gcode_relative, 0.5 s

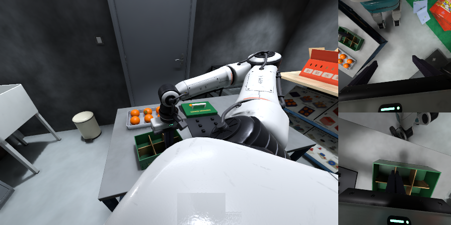R 256 -381 46, 0 0 -100, 67 74 0, 2. L 438 47 440, 0 0 -100, 0 100 0, 128. Base. Head -64 35. Camera 108 -79 475, 35 -73 -58, -90 -43 0

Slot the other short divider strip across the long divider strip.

T1 G91 G1 X0.0 Y0.0 Z0.0 A0.0 B0.1 C0.0 S19.7
